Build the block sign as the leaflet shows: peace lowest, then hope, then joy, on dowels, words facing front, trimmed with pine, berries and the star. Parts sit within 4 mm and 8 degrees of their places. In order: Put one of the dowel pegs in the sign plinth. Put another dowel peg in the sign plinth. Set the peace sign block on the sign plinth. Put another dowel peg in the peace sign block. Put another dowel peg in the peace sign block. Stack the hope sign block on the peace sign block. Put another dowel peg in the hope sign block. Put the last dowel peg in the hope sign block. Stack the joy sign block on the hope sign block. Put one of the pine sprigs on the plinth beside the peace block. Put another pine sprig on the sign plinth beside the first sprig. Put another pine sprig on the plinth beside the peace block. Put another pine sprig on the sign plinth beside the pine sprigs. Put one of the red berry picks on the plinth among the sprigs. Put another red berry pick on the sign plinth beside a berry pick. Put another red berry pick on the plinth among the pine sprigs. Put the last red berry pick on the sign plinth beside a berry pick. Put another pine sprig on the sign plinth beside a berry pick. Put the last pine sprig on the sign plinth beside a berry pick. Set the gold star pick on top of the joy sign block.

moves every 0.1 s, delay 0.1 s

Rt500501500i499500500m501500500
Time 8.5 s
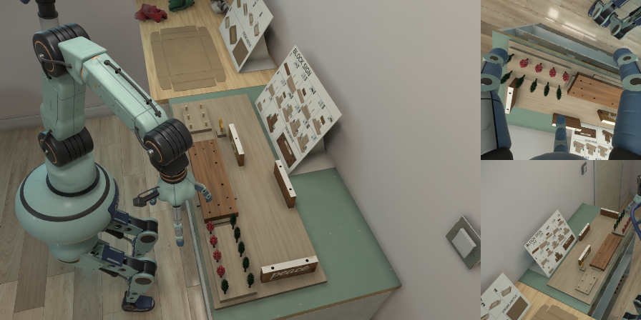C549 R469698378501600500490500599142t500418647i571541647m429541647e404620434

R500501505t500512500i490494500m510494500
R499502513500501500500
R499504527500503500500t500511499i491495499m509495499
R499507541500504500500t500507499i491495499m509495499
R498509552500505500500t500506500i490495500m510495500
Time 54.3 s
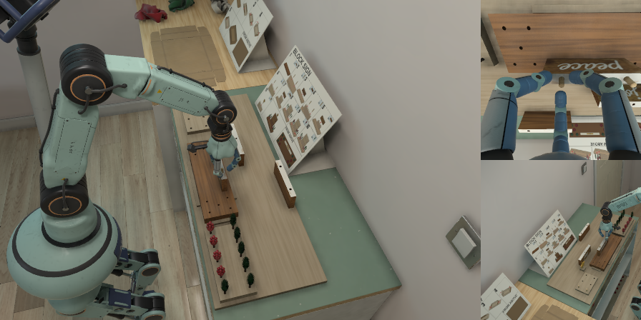C549 R492727441501600501526499596033t500475647i521512647m479512647e421622414

R514476499499518501500
R519482499499529501500
R522489499499538501500
R521495499498542502500
R519498500498543502500
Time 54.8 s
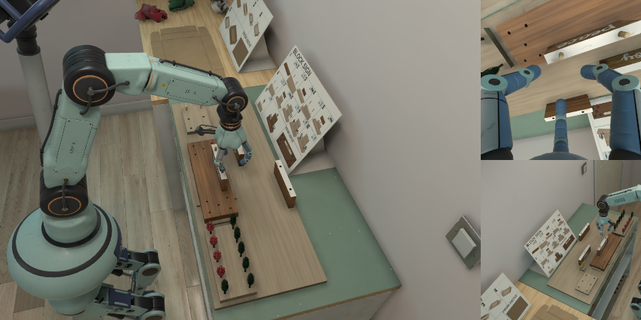C549 R499717441499600500563501578062t500461647i534519647m466520646e424623414

R517500500498544501500
R516501500497544500500
R517503500497544500500
R517505500497544501500
R516505500496544501500
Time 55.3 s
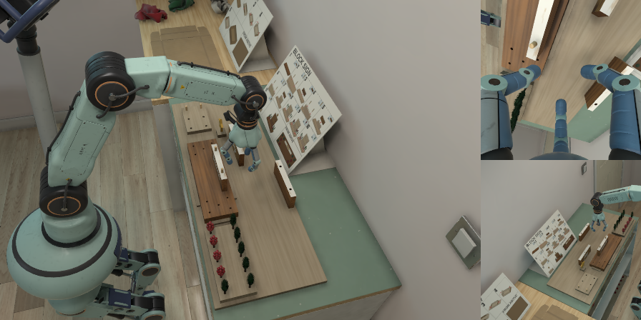C549 R509717441495600498600505507062t500461647i534519647m466520646e433629417

R516505500496544500500
R516506500496544499500
R516507500495543500500
R515507500495543500500
R516506501494544499500
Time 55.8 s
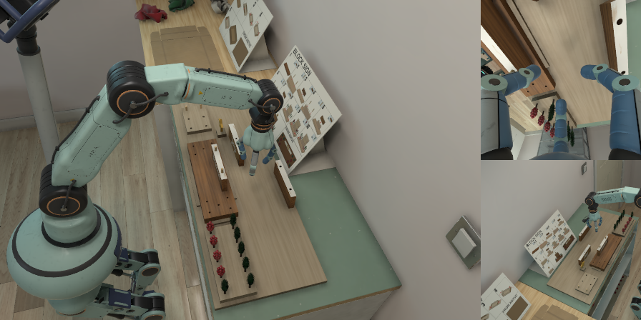C549 R517720441492600496578504438062t500461647i534519647m466520646e443636419

R515506501494544499500
R515507501494544499500
R516507500494544499500
R516507500493544499500
R516507500493544499500
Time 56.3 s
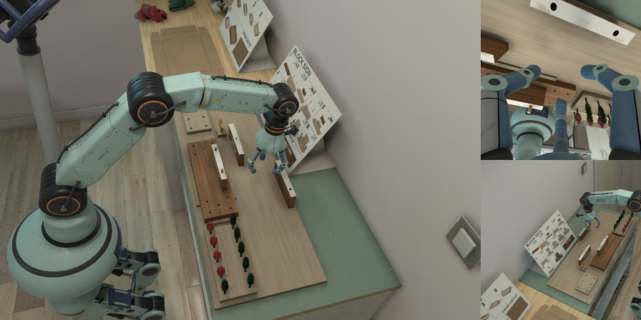C549 R525723441488599494507495400062t500461647i534519647m466520646e452645421

R516507501492543499500
R517508501492542498500
R519510501492540498500
R520511500493534499500
R519513500495527499500
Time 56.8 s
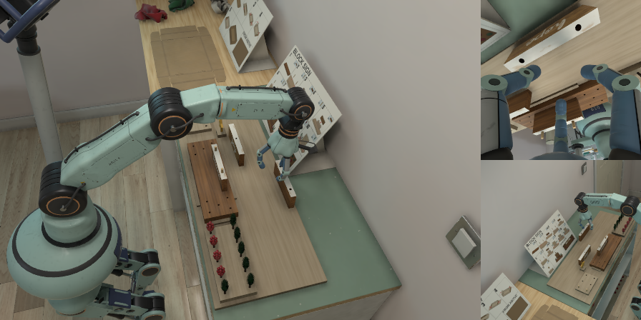C549 R535727441484598492428482433062t500461647i534519647m466520646e462658423

R515514500497517499500
R509512501498508499500
R504508501
hold
hold
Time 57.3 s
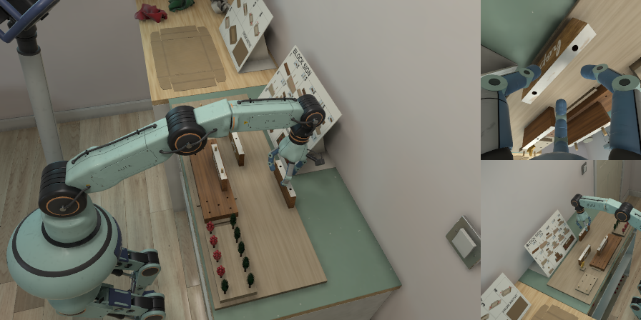C549 R541733442482598491412480457062t500461647i534519647m466520646e469672424

R500499500500500500500
hold
hold
R500510500
R500520500
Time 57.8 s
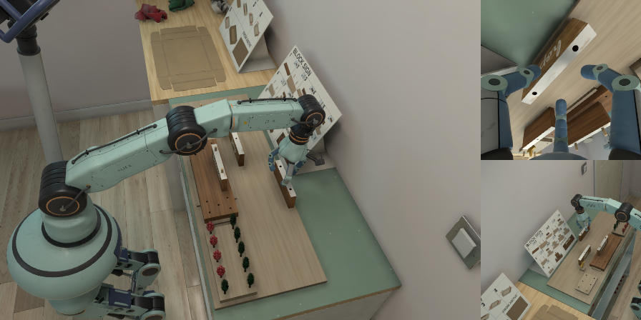C549 R541733442482598491412480457062t500461647i534519647m466520646e469672424

R500523500
R500519500t500505500i496498500m504498500
R500512500
Rt500505500i496498500m504497500
Rt500505500i496497500m504497500
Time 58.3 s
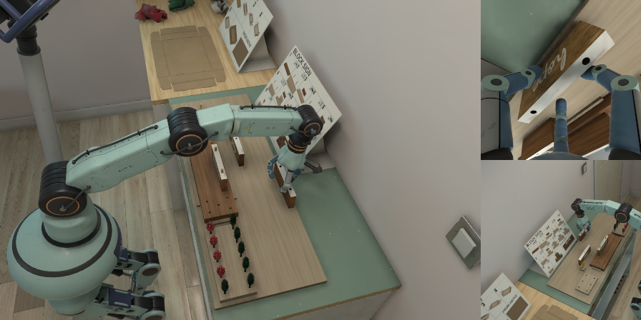C549 R542743442482598491412480457056t500464647i531518647m468519646e469673425

Rt500505500i496497500m504498500
Rt500505500i496497500m504498500
Rt500505500i496498500m504498500
Rt500505500i496498500m504498500
Rt500505500i496498500m503498500
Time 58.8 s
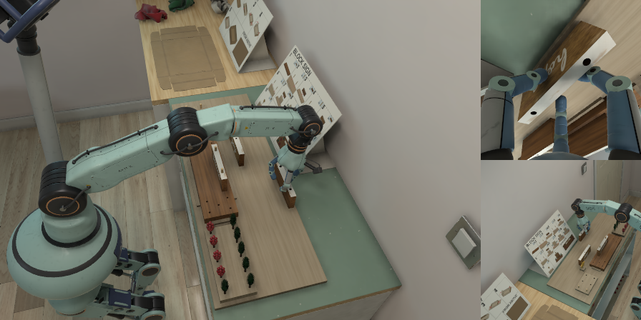C549 R542743442482598491412480457043t500471647i526515646m474515646e469673425

Rt500506500i496498500m503498500
Rt500500499i496497500m503498500
Ri496497500m503498500
Ri495497500m504498501
Ri495497500m504498500
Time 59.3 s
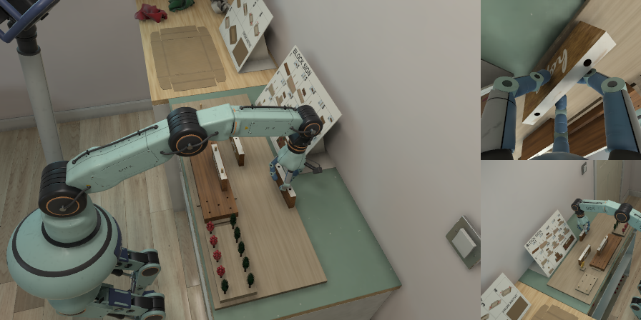C549 R542743442482598491412480457034t500474647i521512647m478513646e469673425

Rt500499500i495497499m504498500
Ri495496500m505497500
Ri495497500
Ri496497500m504497500
Ri495496499m505497499
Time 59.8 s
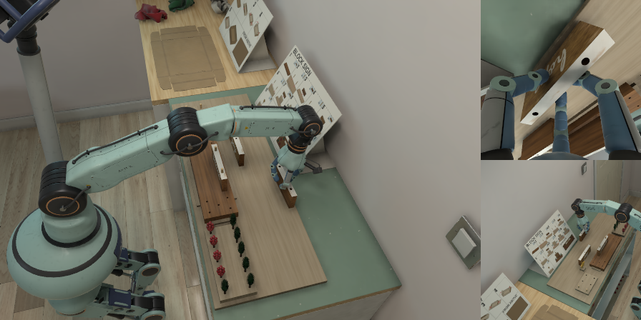C549 R542743442482598491412480457026t500473646i515509647m484509647e469673425

Ri495496499
Ri495496499m504497500
Ri495496499m504498500
Rt500500501i495496499
Ri495496499m504498500
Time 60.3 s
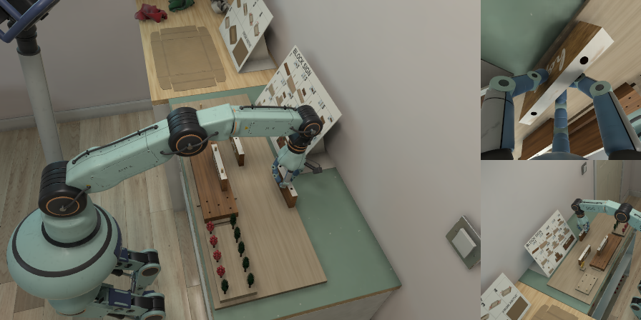C549 R542743442482598491412480457018t500472646i510506647m490506647e469673425

Ri495496499m504498500
Rt500501499m504498500
Rt500504499i498498499m501499499
Rt500509497i492494494m507496495
Rt500514495i485491489m514492490
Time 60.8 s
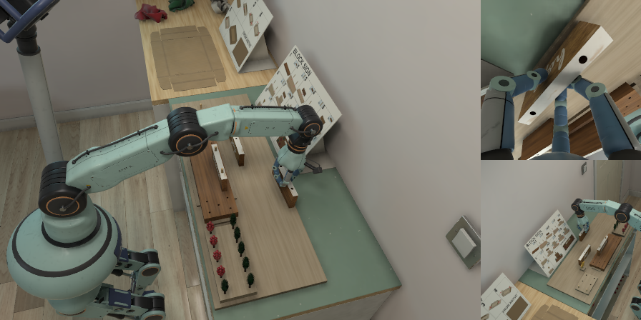C549 R542743442482598491412480457014t500471647i506505648m493504647e469673425

Rt500517494i482488487m517490488
R500499500t500516494
R500493500i483489488
R498485501500499500500
R491478502502493500500
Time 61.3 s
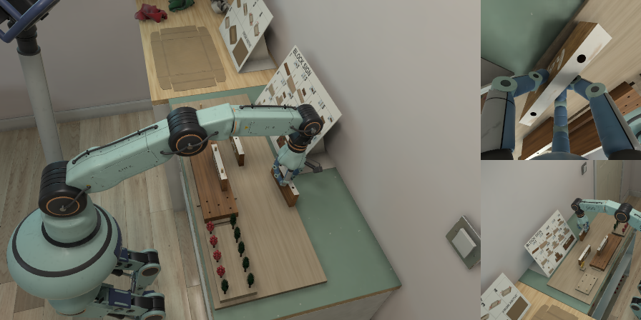C549 R541741442482598491412480457010t500473647i505504646m494503646e469673425

R484475504503485500500
R480476505505475500500
R479480505507468500500
R480483505507464500500
R481485505507461500500
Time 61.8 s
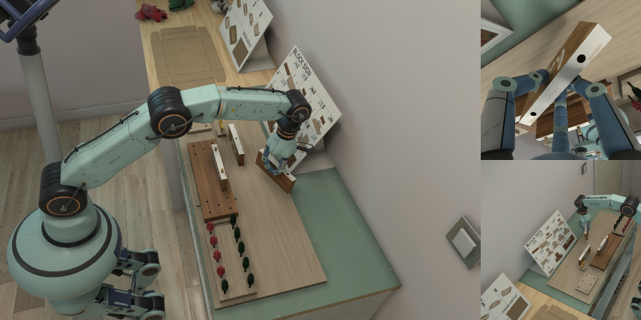C549 R532730444486599493438486423010t500473647i505504646m494503646e460656424

R482487505507460499500
R482487504506461499500
R482486503505461499500
R482486504505460499500
R482487505505460499500
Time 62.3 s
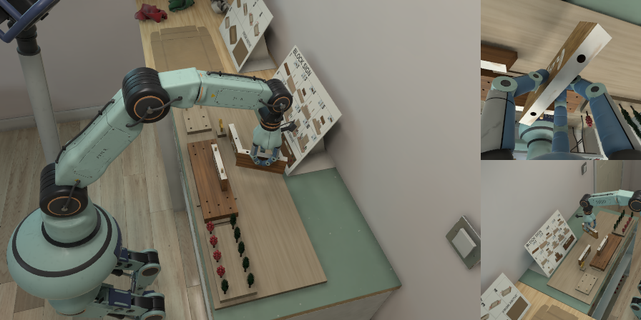C549 R523723446493600495507496400010t500473647i505504646m494503646e448642422

R482487504504460499500
R482487504503460498500
R482487504503461498500
R481489505503460498500
R481490505502460498500
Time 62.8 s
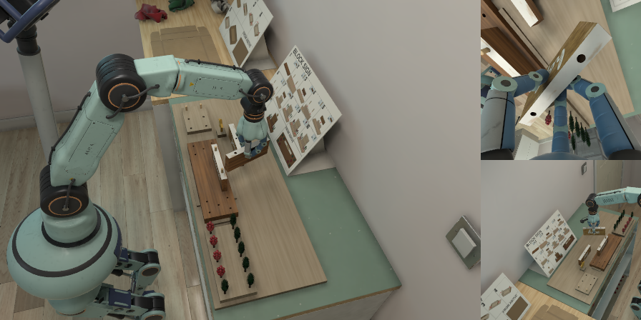C549 R513716449499600498573500431010t500473647i505504646m494503646e437632420

R480491505501461497500
R479492505501460497500
R477493505500461497500
R476494506500464498500
R475495507499471498500
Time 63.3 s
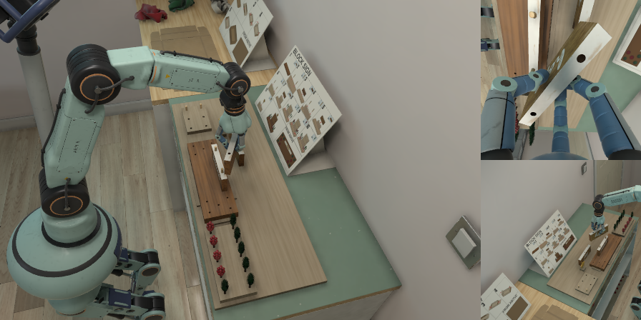C549 R501712451506600501600494498010t500473647i505504646m494503645e424624416

R475497506499479498500
R480501505500488499500
R486504503500494501500
R493503502500498501500
hold
